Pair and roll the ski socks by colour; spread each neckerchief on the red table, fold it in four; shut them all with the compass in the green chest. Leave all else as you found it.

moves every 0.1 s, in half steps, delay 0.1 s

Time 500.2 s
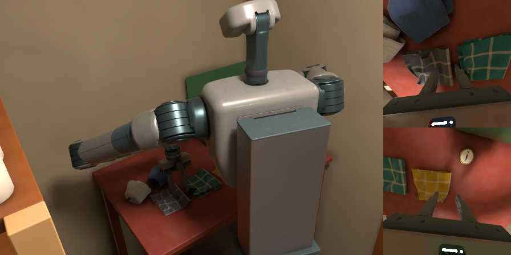C530 R545727575507599490583500556056e624645591 L471744529508597478585505552048e393666503

L493498494
L491498492500500500493
L493498492
L493498492500500500494
L495500495e494492499
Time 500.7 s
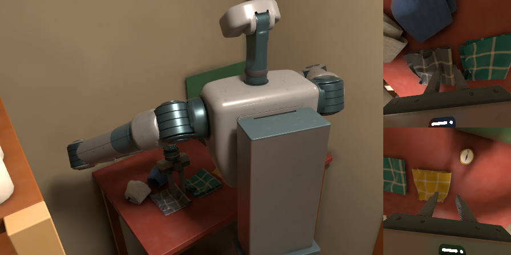C530 R545727575507599490583500556056e624645591 L470744528508597478585505552035e392666501

L495500495500500500493
L495498495
L495498493500500500494
L493498492
L493500492500500500494
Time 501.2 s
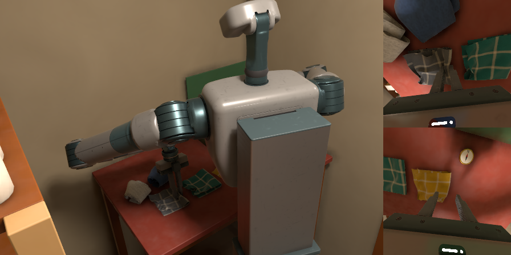C530 R545727575507599490583500556056e624645591 L468744527508597478585505552016e390664501

L493500494
L495498495
hold
L499498496500500500495
L500500498
